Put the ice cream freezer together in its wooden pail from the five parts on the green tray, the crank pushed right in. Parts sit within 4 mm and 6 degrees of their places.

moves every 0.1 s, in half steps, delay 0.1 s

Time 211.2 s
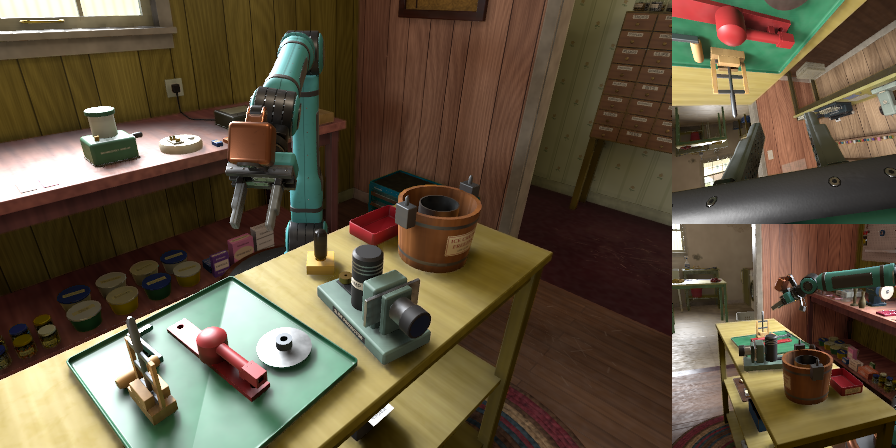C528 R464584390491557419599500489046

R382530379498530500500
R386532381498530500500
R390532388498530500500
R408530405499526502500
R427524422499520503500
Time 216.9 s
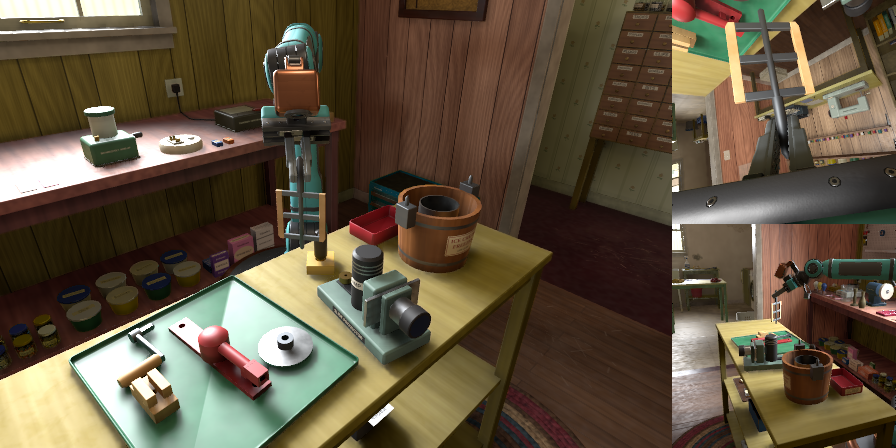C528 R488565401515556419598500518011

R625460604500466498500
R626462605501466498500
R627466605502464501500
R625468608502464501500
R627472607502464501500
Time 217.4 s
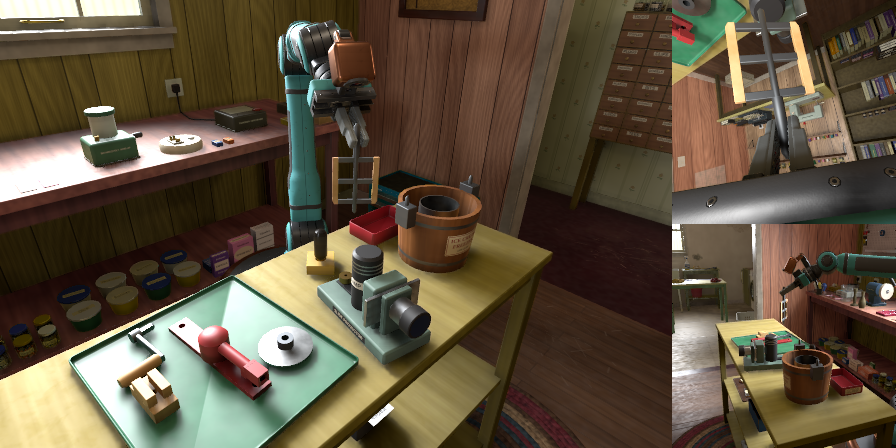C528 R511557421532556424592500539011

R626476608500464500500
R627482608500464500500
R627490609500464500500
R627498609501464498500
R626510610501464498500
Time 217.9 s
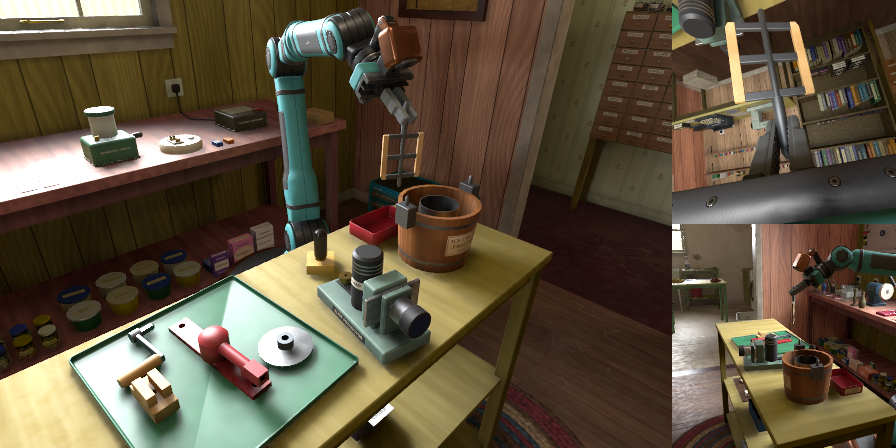C528 R535553442548556433581501559011

R624526608501464498500
R613552598503466500500
R600574587501466501500
R573584563501472501500
R548580540500476500500
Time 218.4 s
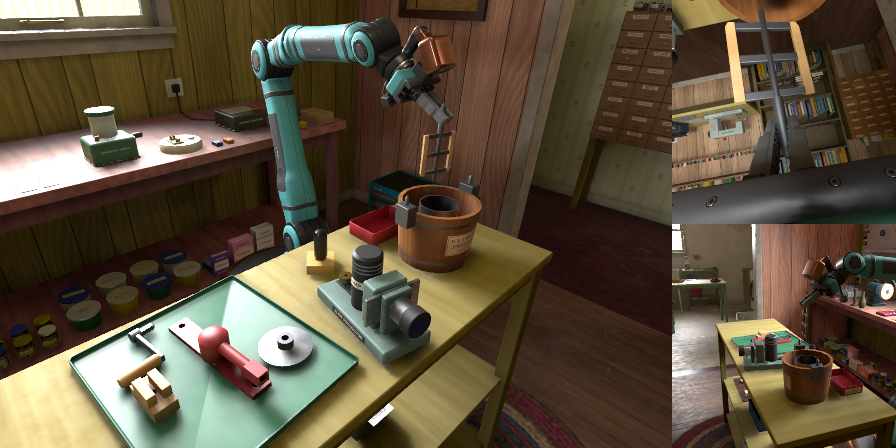C528 R556559462562556445566501575011

R525562518
R512544506500490500500
R506526501
hold
hold
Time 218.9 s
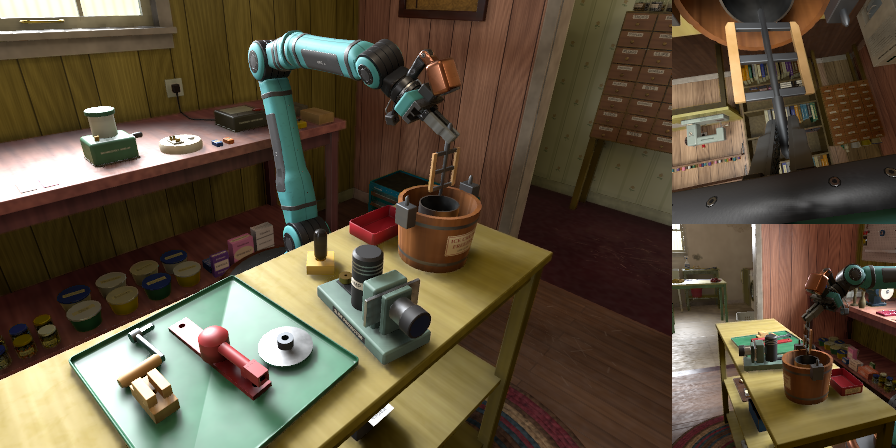C528 R561569466567556451559501581011

R500502497
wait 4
R499500496
hold
hold
R499522496502500499500
R501544494
R501570494
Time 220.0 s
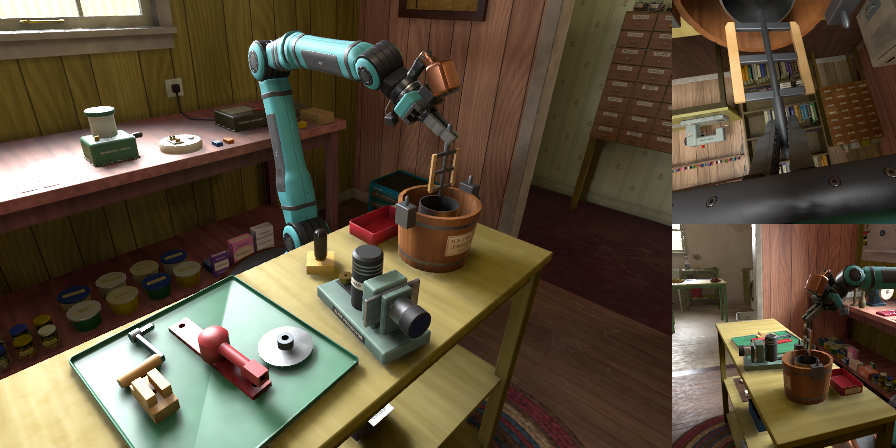C528 R561570466567556451559500581011

R500588497
R500610497
R499626498
R500626497
R499612498
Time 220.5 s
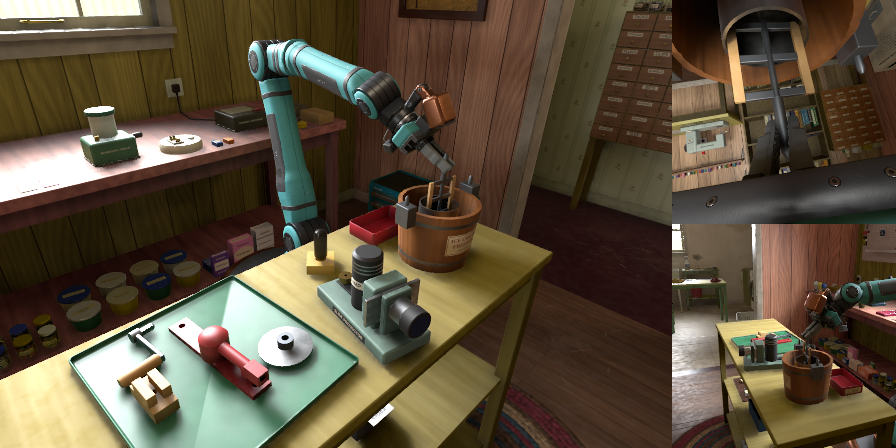C528 R561588465567556451559500581011

R499586498
R499562498
R499546498
R500534497
R500526497
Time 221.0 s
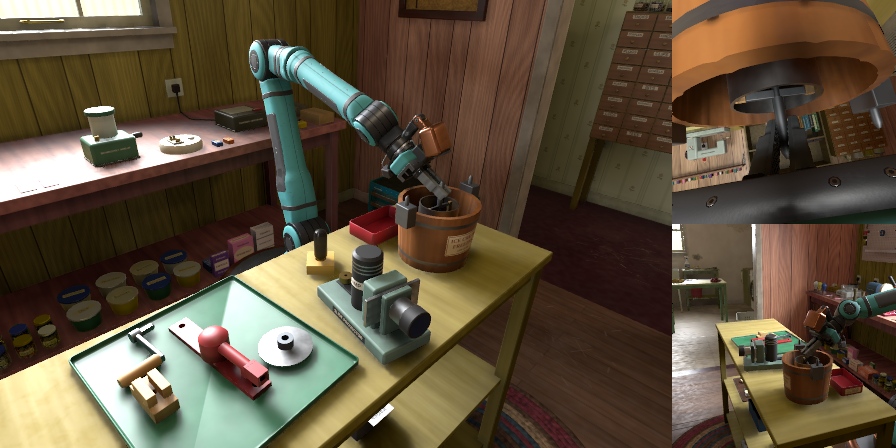C528 R561602465567556451559500581011

hold
hold
hold
hold
R499506496500500500526
hold
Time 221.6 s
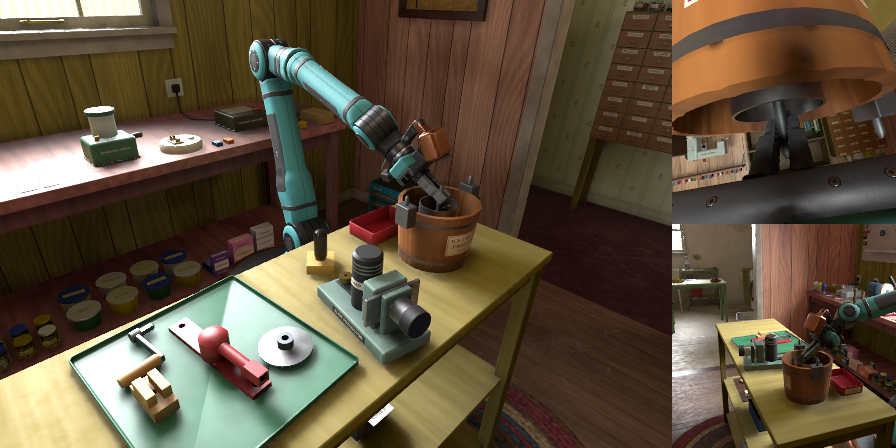C528 R561604466567556451559500581011

hold
hold
R500502497
hold
hold
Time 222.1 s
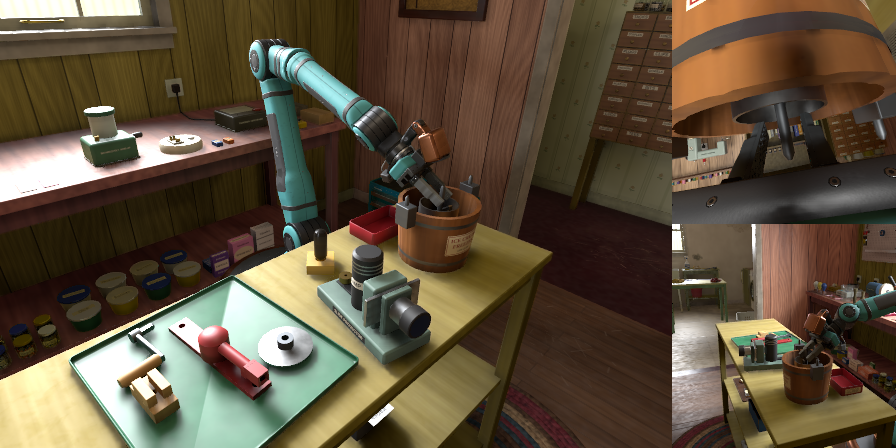C528 R561605465567556451559500581037

hold
hold
hold
R492478503
R478454511
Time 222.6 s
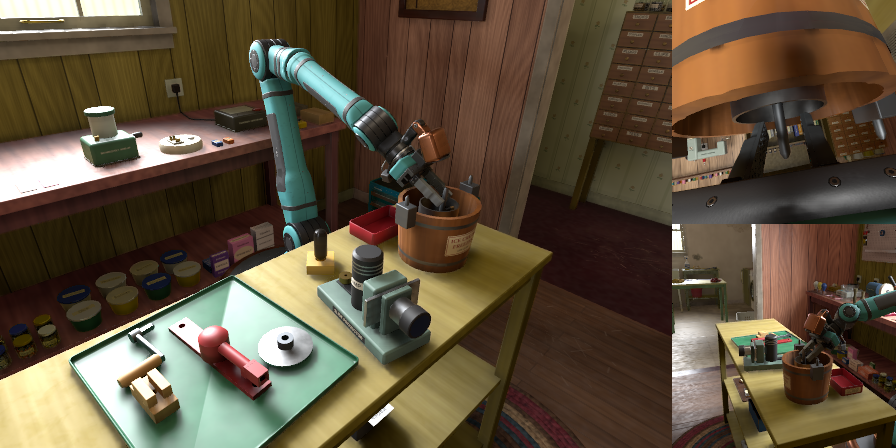C528 R561605465567556451559500581037

R445442520500502500500
R412448524503504500500
R386466503501506502500
R373486476501508502500
R373502443501508502500
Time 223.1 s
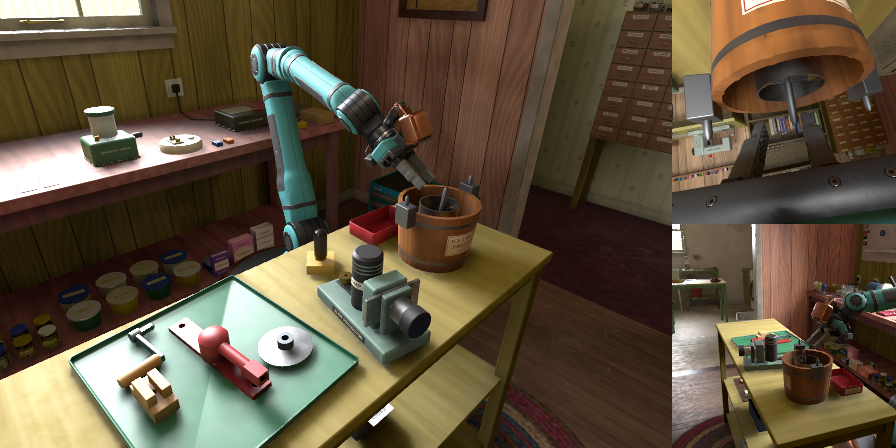C528 R548595469566556450560500580037

R374512420501508502500
R379518402501508502500
R381522390501508502520
R385526382501508502500
R387528378501510502500
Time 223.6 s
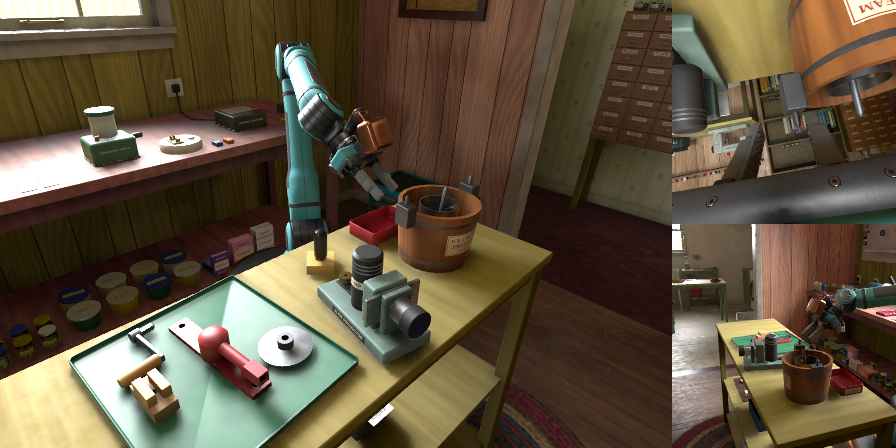C528 R525597454564557448564499577055

R391530372500510500500
R393532371500510500500
R399536368501510502500
R400538367500508503500
R403540367500508503500
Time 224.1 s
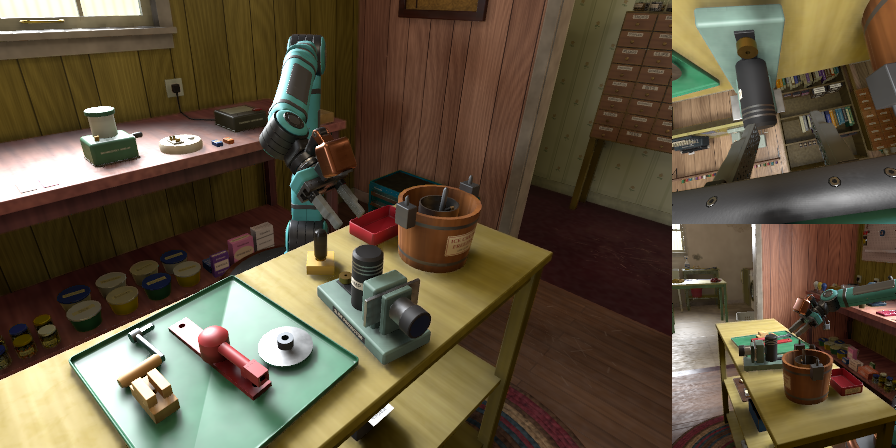C528 R505602431561557445568499573057

R403540366500508503500
R405544367500510500500
R408546367501510501500
R412552368500510500500
R416556372501508501500
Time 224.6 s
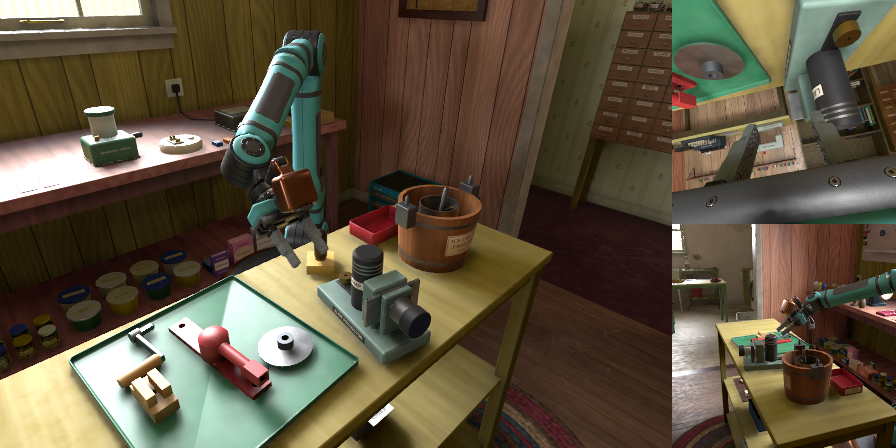C528 R487609407557558442571499570057

R430558391500508500500
R445556415
R466546443499506501500
R479534464
R489522479
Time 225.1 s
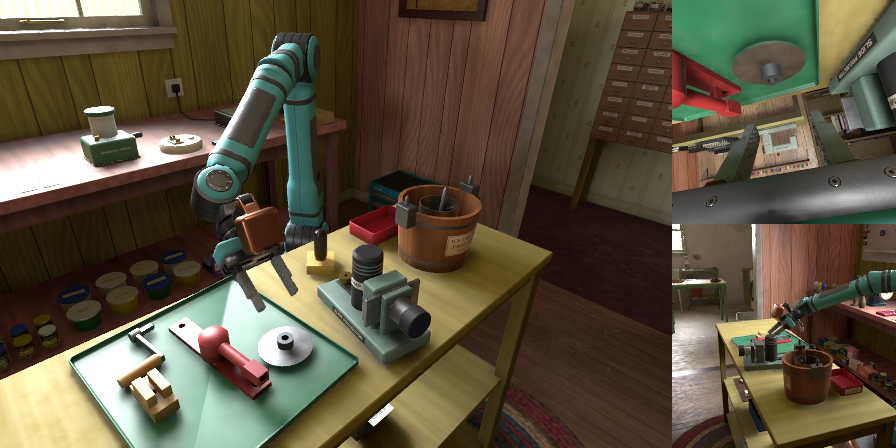C528 R475619389555558440574499567057

hold
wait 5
R501504499
hold
hold
R507522493
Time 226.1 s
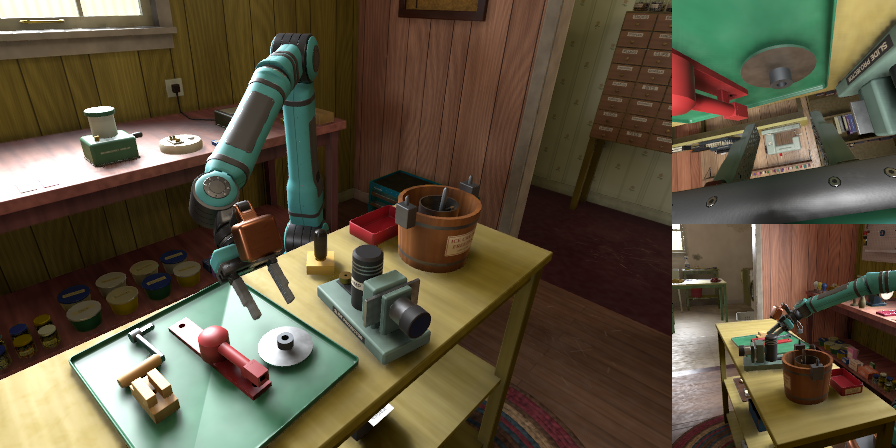C528 R474621388554558439575500566057

R513542488
R520564480
R521574476
R520568478
R517558481
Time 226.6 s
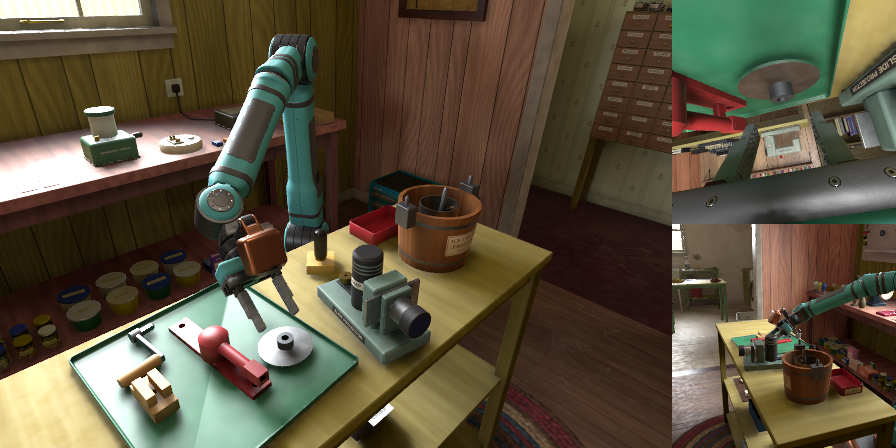C528 R477628386554558439575500566057

R512542487
R509528490
hold
hold
hold
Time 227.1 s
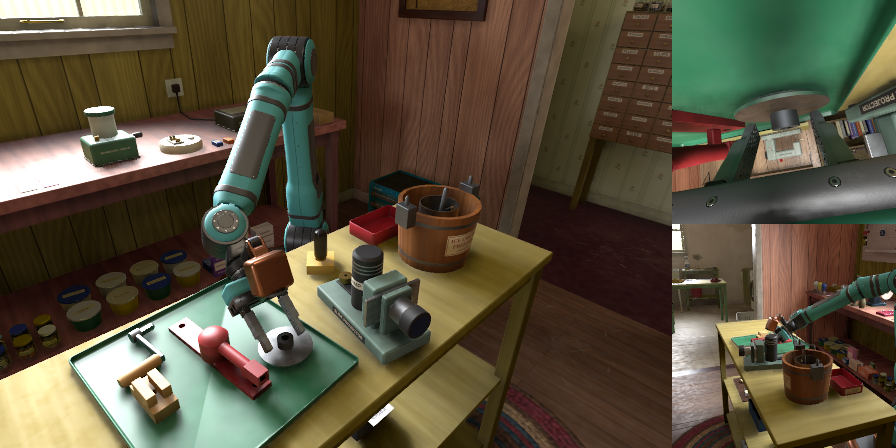C528 R479635383554558439575500566057

hold
R500504497501500499460
R500504497501500499460
R500502497500500500460
R500502497501500501472
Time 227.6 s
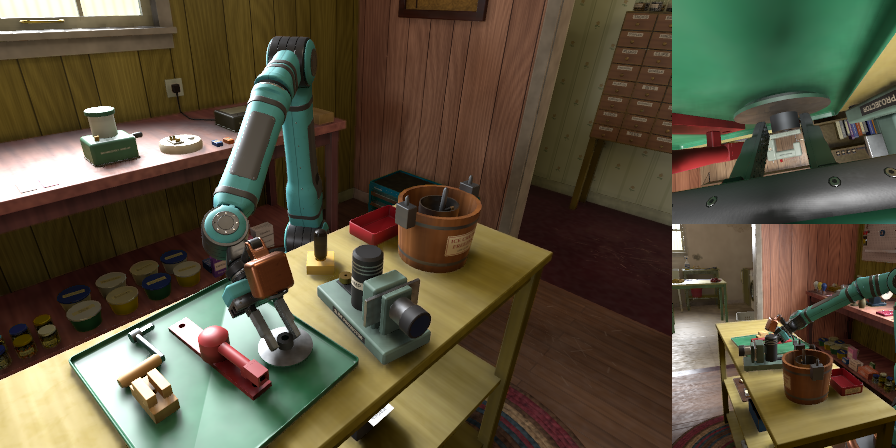C528 R479636383554558439575500566028

hold
hold
hold
hold
R501476499
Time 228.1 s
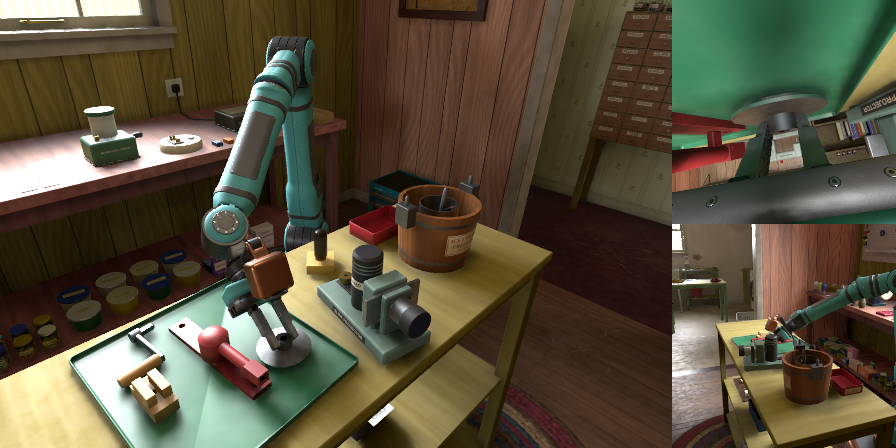C528 R479636383554558439575500566028

R503446500
R507404504
R512376511
R524358521
R535354533499500499500
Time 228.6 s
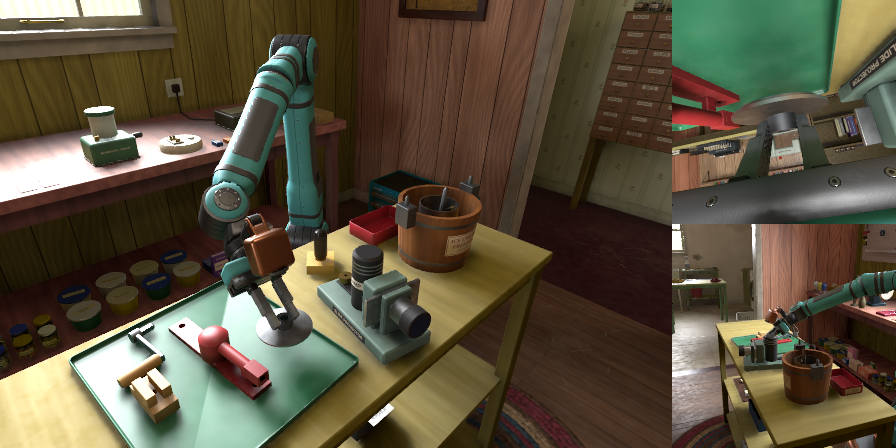C528 R480622384554559439575500566028

R550360549
R563370561
R577384576
R586398587
R595416595
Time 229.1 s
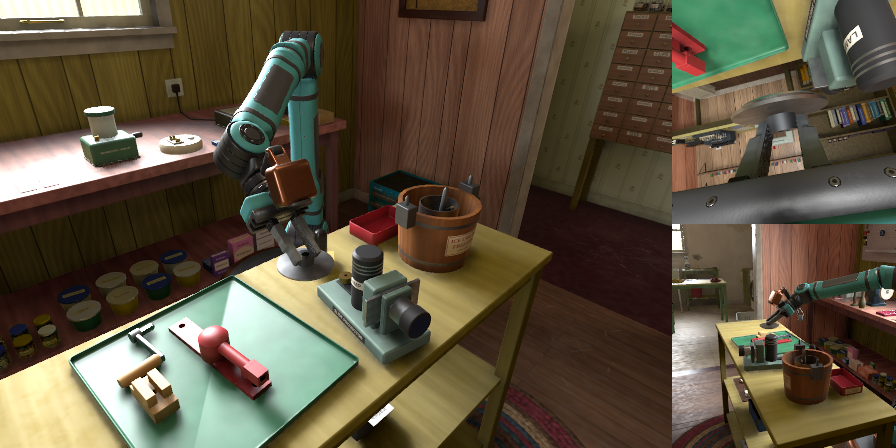C528 R490597395554558439575500566028

R600430602
R604446606
R609456609
R610466611
R612476615
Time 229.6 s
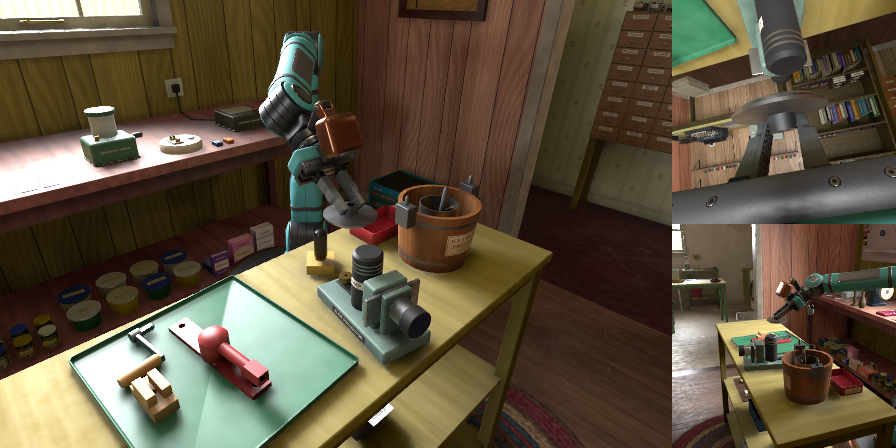C528 R509584414554558439575500566028

R612484615
R614492616
R612498615
R612504615
R612510615
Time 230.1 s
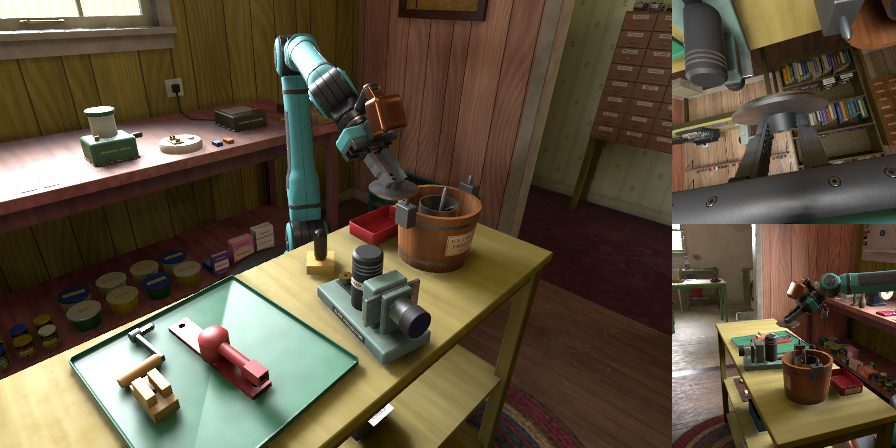C528 R530581436554558439575500566028

R614514613501498498500
R612518612
R608520608
R592520592
R574518573
